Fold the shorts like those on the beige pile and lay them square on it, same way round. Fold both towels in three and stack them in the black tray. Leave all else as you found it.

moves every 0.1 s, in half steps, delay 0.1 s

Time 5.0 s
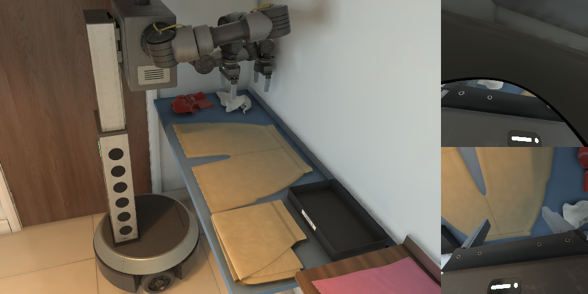C533 R517669614500600500466500594110e549579568 L563693686500600500534500406110e489659678

hold
R502500494500502500500
R505498484500506500500e500488484
R511498468500514500500e500476469
R515496456500518500500e501474454
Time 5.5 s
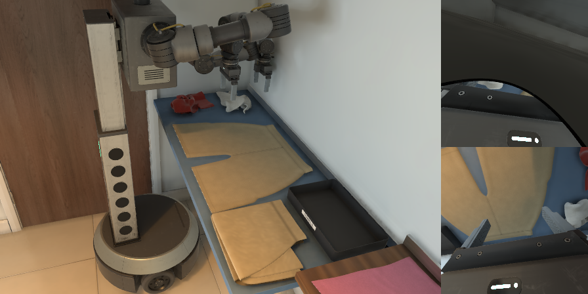C533 R517669612500600500468500595110e550578566 L563693686500600500534500406110e489659678

R520494444500524500500e505484437
R526494433500528500500e505492421
R529492426500532500500
R529494423500532500500
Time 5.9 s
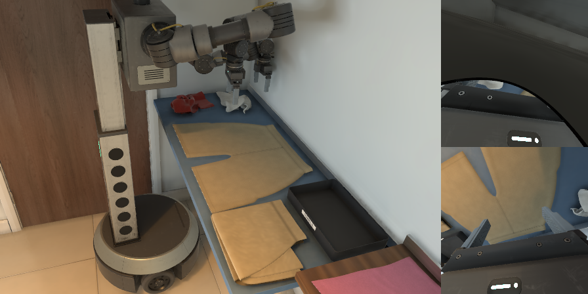C533 R522668600500600500485500599110e550575555 L563693686500600500534500406110e489659678

R528494425500532500500
R528494425500532500500e488492407
R528492425500532500500e477478414
R528492425499532502500e474480412
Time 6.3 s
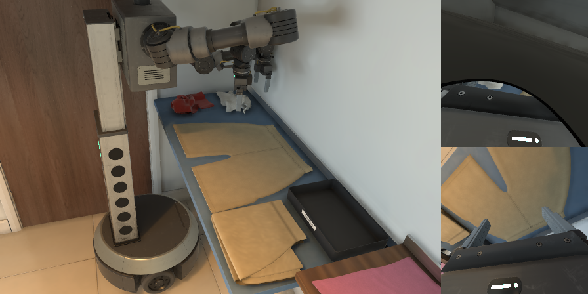C533 R527667585500600500508499600110e549574535 L563693686500600500534500406110e489659678

R527492426499532502500e472494410
R529492426500532500500e469504411
R529494423498532499500
R529494423498532499500
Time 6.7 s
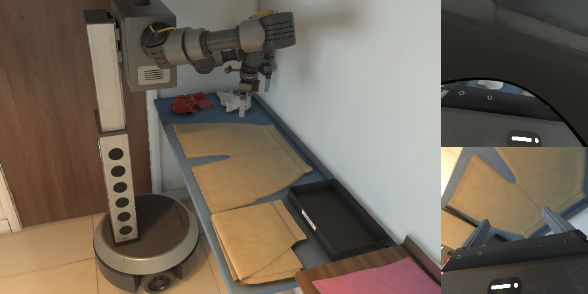C533 R533665570500600500529500596110e544572517 L563693686500600500534500406110e489659678

R527494426500532500500
R529492426500532500500
R528494425500532500500
R528494425498532499500e455514432
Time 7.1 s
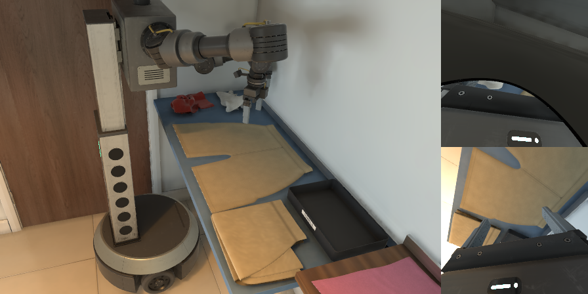C533 R539664555500600501550500587110e536575499 L563693686500600500534500406110e489659678

R528494425498532499500e454514437
R529492426498532499500e456518443
R529492426500532500500e456522449
R528494425499532502500e458518453
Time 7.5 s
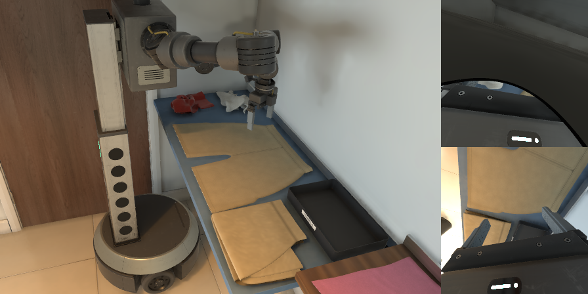C533 R544663540500600500568500574110e526579486 L563693686500600500534500406110e489659678

R528494425500532500500e458510460
R529492426498532499500e461510463
R528492425498532499500e463504470
R528492425498532499500e466498475
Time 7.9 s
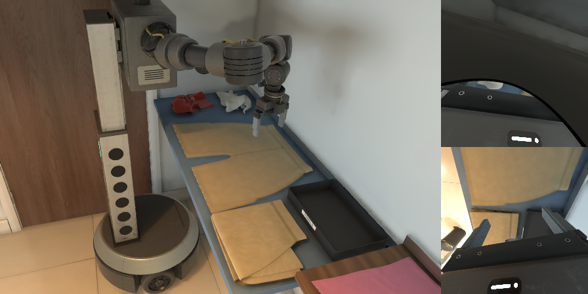C533 R550662525500600501582500557110e518582477 L563693686500600500534500406110e489659678

R527494432498528499500e469494478
R524494439498526499500e477492487
R518496453500520500500e484494492
R513496464500516500500
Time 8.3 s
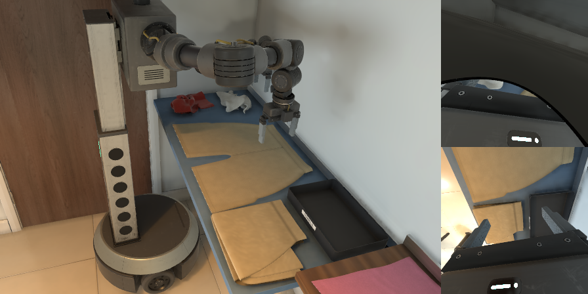C533 R555661511500600501592500540110e511582472 L563693686500600500534500406110e489659678

R509498479497510500500
R505498491497504500500
hold
hold
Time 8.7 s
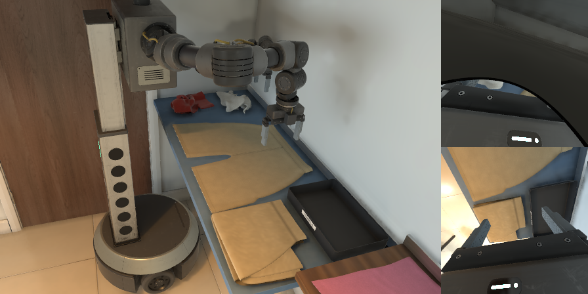C533 R557660508500600500594500534110e510581472 L563693686500600500534500406110e489659678

hold
hold
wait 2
B498500500
B489500500
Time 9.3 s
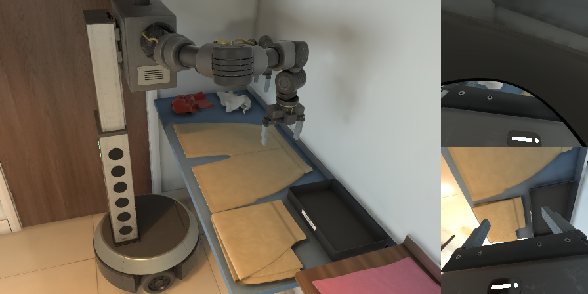C533 R557660508500600500594500534110e510581472 L563693686500600500534500406110e489659678

B476500500
B468500500
B472500500
B485500500
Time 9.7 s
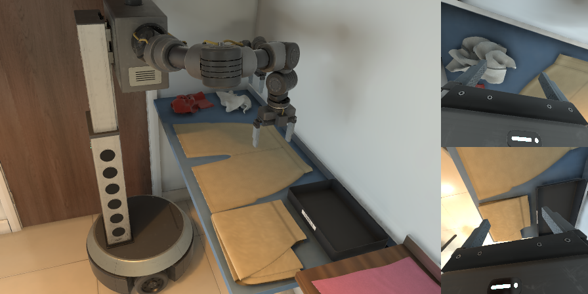C533 R547660504500600500594500534110e502581469 L553693683500600500534500406110e481659675

hold
hold
hold
hold
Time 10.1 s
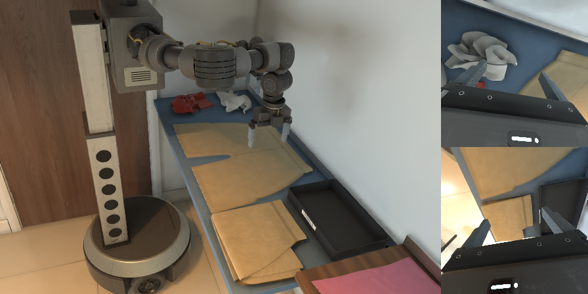C533 R546661504499600500594501534110e498581467 L552694682500600500534500406110e477659674

hold
hold
hold
hold
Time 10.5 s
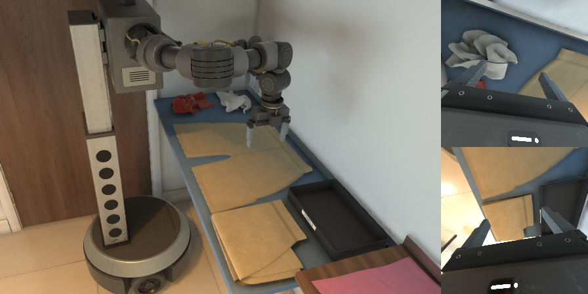C533 R544660503500600500594500534110e499581467 L551692682500600500534500406110e477659674

hold
hold
R492502509500502500500
R492510522500506500497
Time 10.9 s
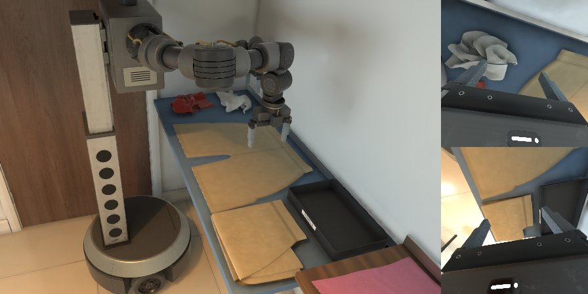C533 R545660504500600500594500534110e499581467 L551693682500600500534500406110e477659674

R490520538500512500500
R488524550500514500494
R481528562500518500500
R478530572500520500500e535500526
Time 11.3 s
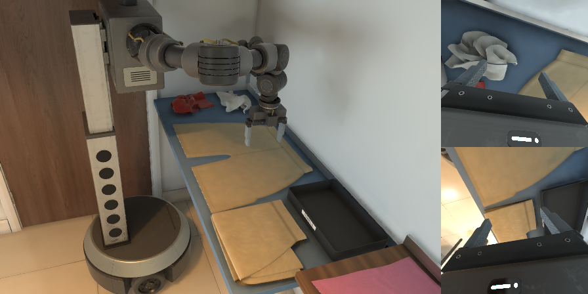C533 R543664511500600500596500527104e501581469 L552693682500600500534500406110e477659674

R475534575500522500500e540510527
R477534576501522498495e543510535
R475534578503522500500
R474532577502522501497
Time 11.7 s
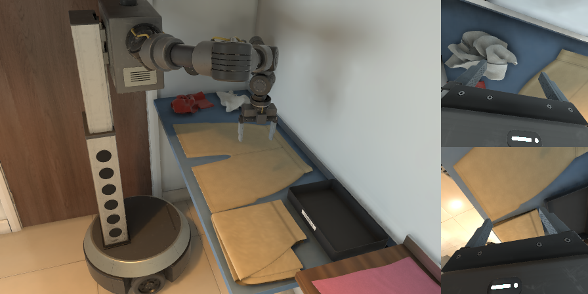C533 R538671526500600499599500512099e510581476 L551693682500600500534500406110e477659674

R471530577500522500500
R473530578500524500497e555512560
R473530578501524498500e552516560
R474530577503524500497e549512566
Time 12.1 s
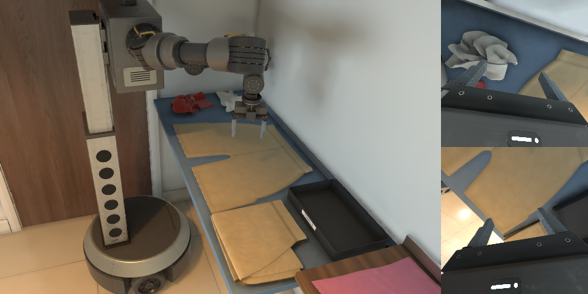C533 R533677542500600499600500496093e520581487 L551693682500600500534500406110e477659674

R471526577503522500500
R471524577500522500496
R470524578500522500500
R470524578500524500495
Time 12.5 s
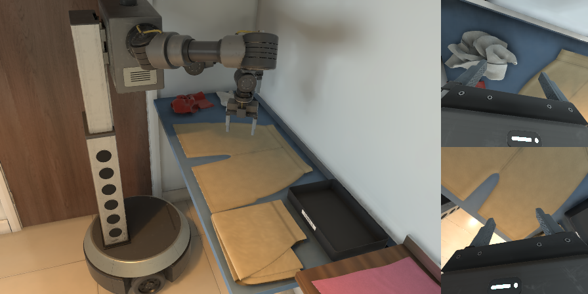C533 R527683559500600500598500478086e533584507 L551693682500600500534500406110e477659674

R467522579502526501500
R464520576502526501494
R459518575500526500500
R456518573500526500494
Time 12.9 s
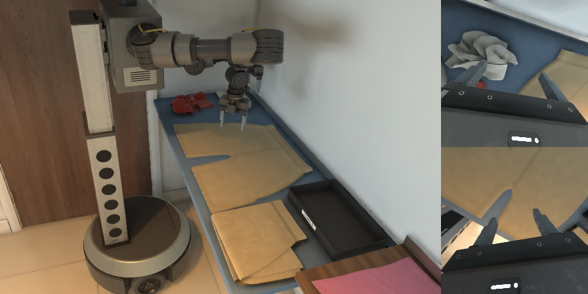C533 R521687572500600500593500463075e538586521 L551693682500600500534500406110e477659674

R452516572501526498500
R452516569501526498495
R449516566500526500500
R446516567502526501494
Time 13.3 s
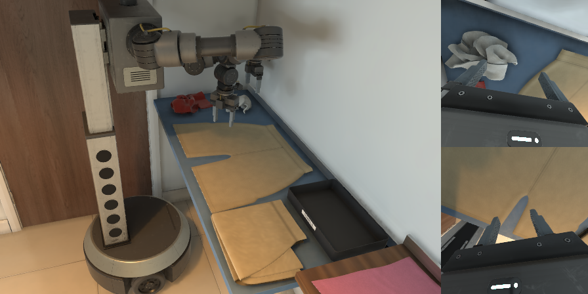C533 R511691587501600500585499447064e542590542 L551693682500600500534500406110e477659674

R446516567502524501500
R446516567500524500495e485514607
R443518564500526500500
R444518563500526500497
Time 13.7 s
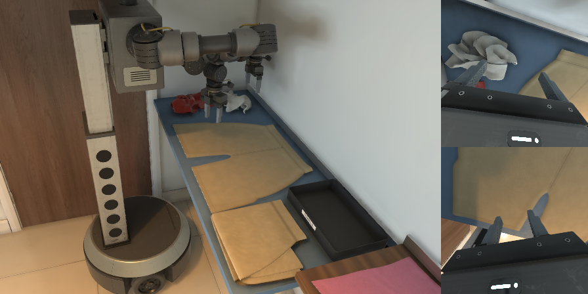C533 R501694600500600500574500433053e540594563 L552693682500600500534500406110e477659674

R444522563500526500500
R445524561500526500500
R442528561500526500500
R442530559500524500500
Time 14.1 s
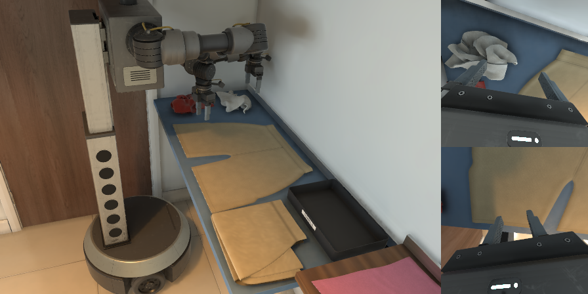C533 R489699612500600500561500421050e535599582 L551693682500600500534500406110e477659674

R442532556502524501500
R440534552503524500500e456534570
R440536549501524498500
R441536547500522500500
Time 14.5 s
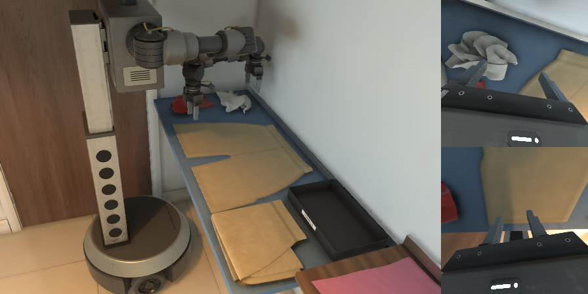C533 R478705623500600500547500412050e526607597 L551693682500600500534500406110e477659674

R446532544500520500500
R454528535500518500500
R463522527500514500500
R475516518500510500500
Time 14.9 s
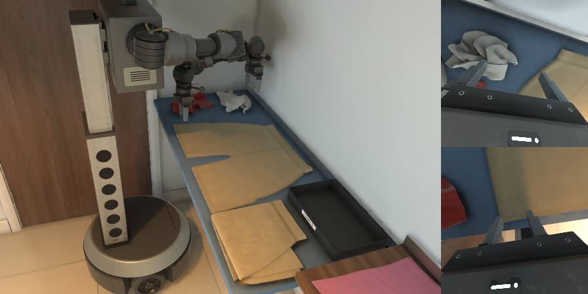C533 R467712632500600500534500406050e517614608 L551693682500600500534500406110e477659674

R487508510
R495504503
hold
hold
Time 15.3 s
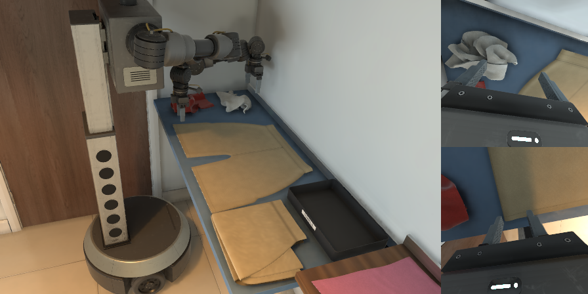C533 R465713634500600500531499405050e514617611 L551693682500600500534500406110e477659674

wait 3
R501500498
hold
hold
R500500500
hold
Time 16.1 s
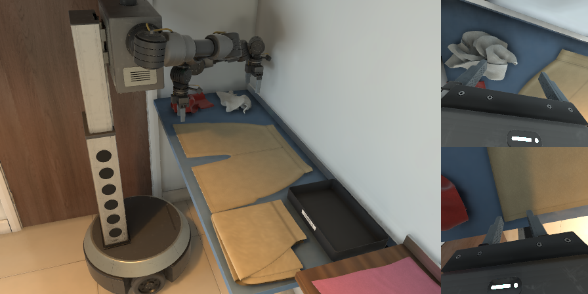C533 R465713633500600500531500405050e514617611 L551693682500600500534500406110e477659674

hold
R500504500
R500512500500502500500
R501522498e503530490
R501530498503504500500e504546483
R501536498503504500500e502550481
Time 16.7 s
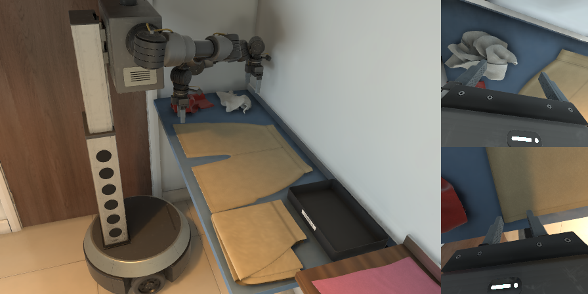C533 R465716633500600500530500405050e514619610 L551693682500600500534500406110e477659674

R501536498500504500500
R501528498
R500516500500502500500
R500508500
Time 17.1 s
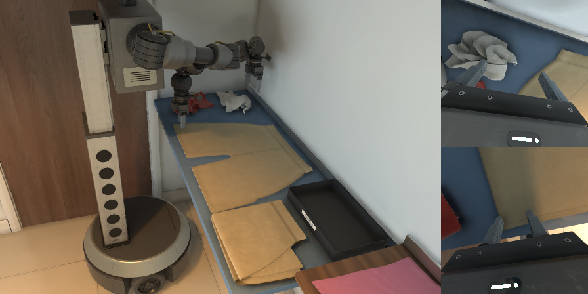C533 R466722633500600500528500404050e514627607 L551693682500600500534500406110e477659674

hold
hold
hold
R500500500
R500504500
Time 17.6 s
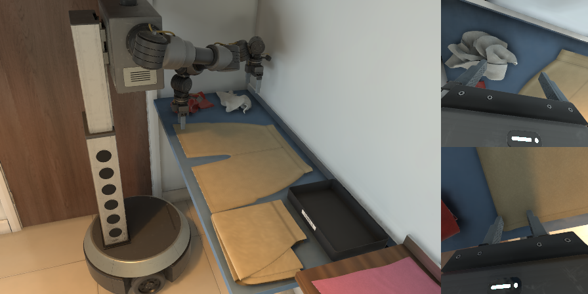C533 R466724633500600500528500404050e514628607 L551693682500600500534500406110e477659674

R500508500
R500508500
R500508500
R500508500
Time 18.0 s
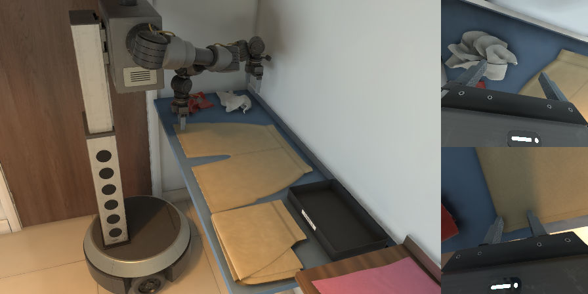C533 R466725633500600500528500404050e514629607 L551693682500600500534500406110e477659674

R498510499
R498508499
R500508500
R500508500e501514493
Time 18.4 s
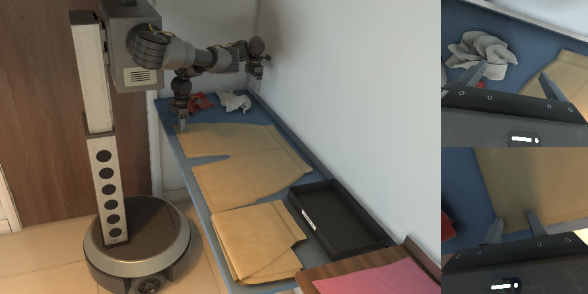C533 R466727633500600500528500404050e513630607 L551693682500600500534500406110e477659674

R500510500e499524489
R500500500e500494503
Re501488506
hold
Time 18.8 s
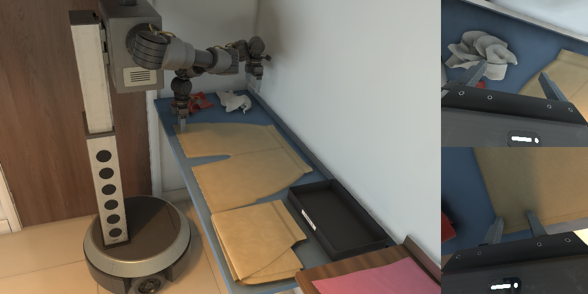C533 R466727633500600500528500404050e513630607 L551693682500600500534500406110e477659674

hold
hold
hold
hold
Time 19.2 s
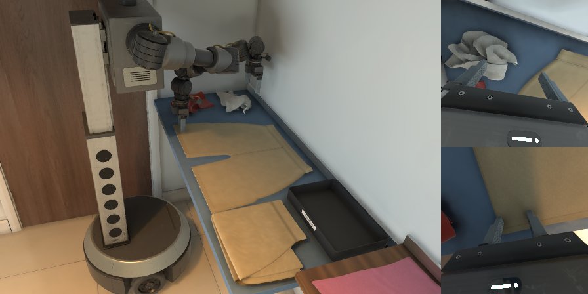C533 R466727633500600500528500404050e513630607 L551693682500600500534500406110e477659674

R500502500
R500504500
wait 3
R500504500500500500494
R500504497
R501504496500500500490
R501504496
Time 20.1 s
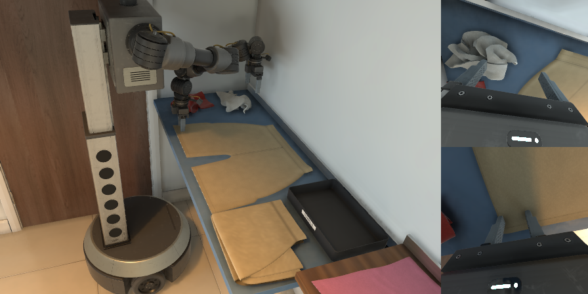C533 R466727633500600500528500404040e513630607 L551693682500600500534500406110e477659674

R501504496502500501493
R502504494
R502504494500500500496
R502504494
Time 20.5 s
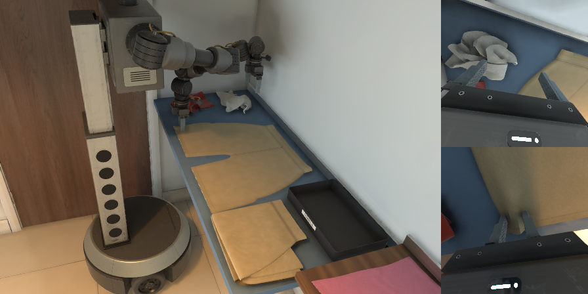C533 R466727632500600500528500404030e514631606 L551693682500600500534500406110e477659674

R502504494500500500494
R502504494
R502504494500500500495
R503504493
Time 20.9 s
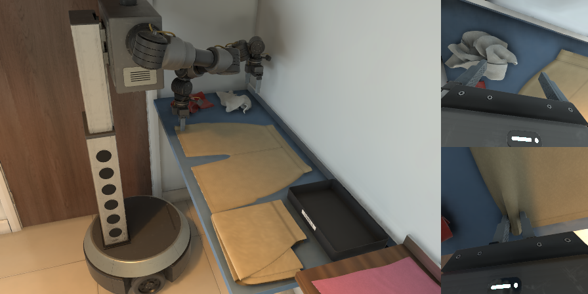C533 R466727631500600500528500404019e514631605 L551693682500600500534500406110e477659674

R502504494500500500495
R502504494
R502504494500500500495
R503504493
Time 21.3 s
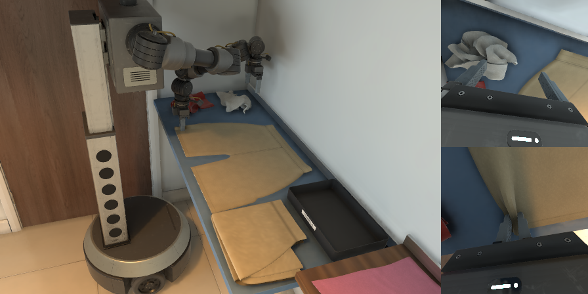C533 R466727630500600500528500404012e515631605 L551693682500600500534500406110e477659674

R502506494500500500494
R502504494
R503504493500500500495
R503504493500500500495
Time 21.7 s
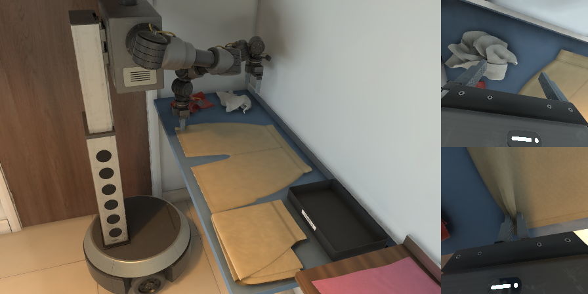C533 R467727629500600500528500404010e515631604 L551693682500600500534500406110e477659674

R503504493500500500495
hold
R503506497
hold
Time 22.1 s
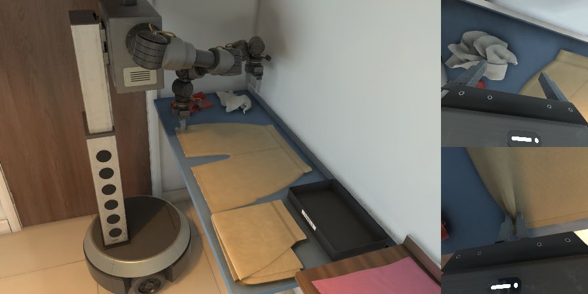C533 R467727629500600501528501404009e516631603 L551693682500600500534500406110e477659674

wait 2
R503498497 L503502497500500500497
R502490494 L503504493501500498490
R505480491499500502500 L504506488
R504470488 L504510485500500497489
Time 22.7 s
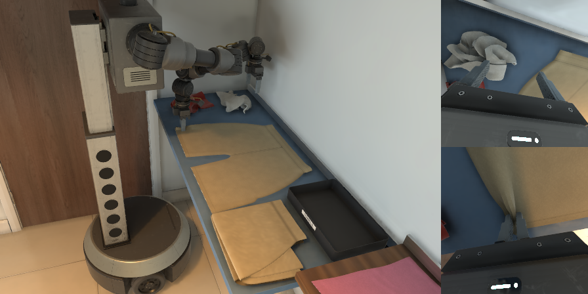C533 R467726628500600500528501404009e516630603 L552693681501600500534500406100e477659674

R507464485497498503500 L508514481501500496500
R511460480497496503500 L509518476501500496490
R514462473496498505500 L513520472502500494500
R517466467 L511522468502500494492
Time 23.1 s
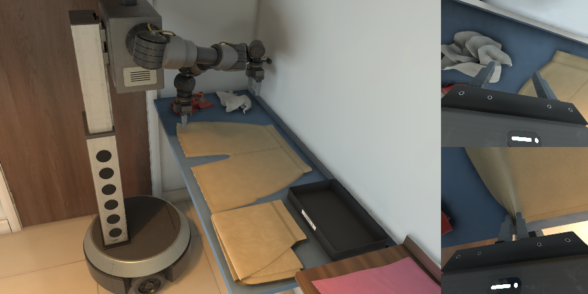C533 R469718625498600499529500404009e520625601 L553696677503600501534500406079e477660672

R516472464499500504500 L511522468502500494500
R517474463499498504500 L508522468502500494493
R519478461 L507522469
R520480460497498503500 L507524469501500496493
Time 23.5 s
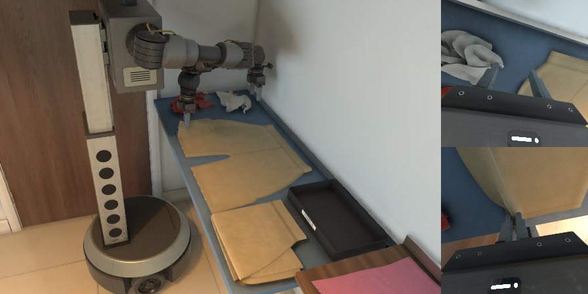C533 R473713617495600498530500405008e525620595 L556701671507600503534500406064e476662669

R521484458 L506522471501500496500
R521488458500500503500 L504522473502500494495
R520492460500500503500 L505518475
R517496467 L502516478501500496500
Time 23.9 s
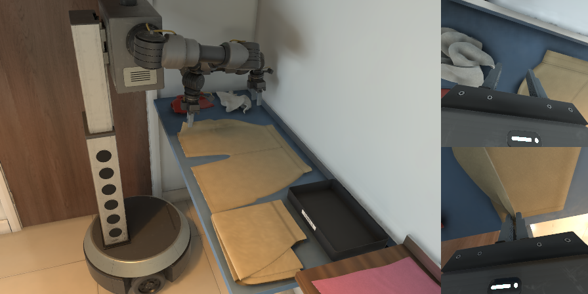C533 R477710609493600498530500405008e531618587 L557705665510599504534500406052e475663667

R513498474 L503510484
R508498484499500502500 L500508490
R505498491 L499504494
R501500496e500494500 L500502497
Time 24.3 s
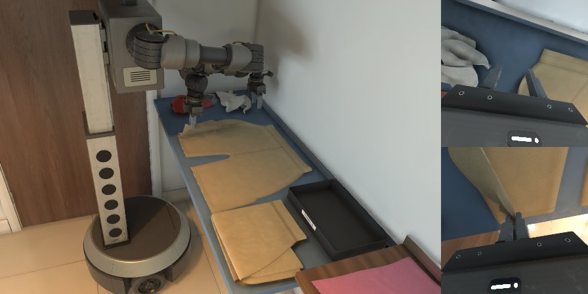C533 R479709604492600497530500405008e534617580 L557707662511599504534500406052e474664666

hold
hold
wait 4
R499500502 L499500502
R499500502500498500500 L497500503 B500500498
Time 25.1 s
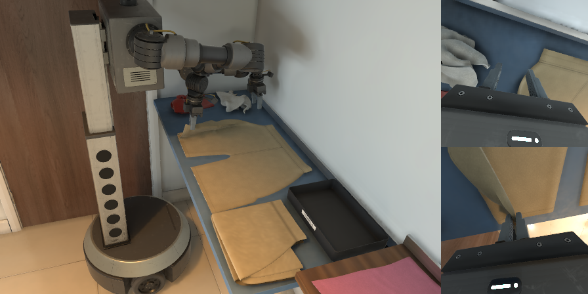C533 R479709604492600497530500405008e534616580 L557707662511599504534500406052e474664666

R500500503 L498500506 B500500496
L498500506500498500500 B500500494
R500500503 L497500507 B500500492
R499500504500498500500 L495500509500498500500 B500500490
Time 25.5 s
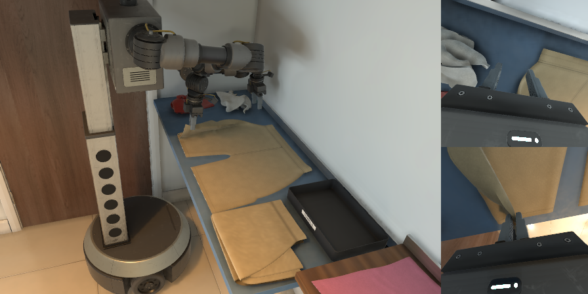C533 R479709604492600497530500405008e534616579 L557707661511599504534500406052e474664665

R499500507 L493500515500498500500 B500500488
R500500510500496500500 L492500519500496500500 B500500487
R498498512500496500500 L491500524500494500500 B500500486
R497498513500494500500 L489500527500494500500 B500500484
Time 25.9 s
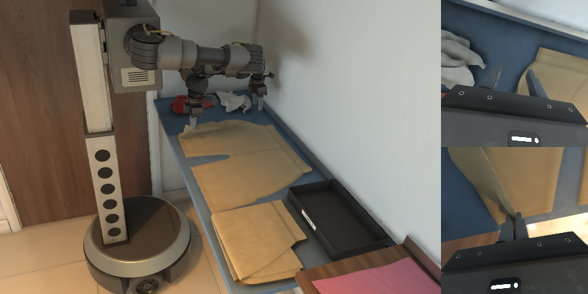C533 R479709603492600497529500404008e533616576 L558707659512599504532500405052e475665664

R499500514500494500500 L486500530500494500500 B500500482
R500500516500494500500 L486500533500494500500 B500500481
R499500517500494500500 L485500537500494500500 B500500480
R498500519500492500500 L484500541500492500500 B500500479
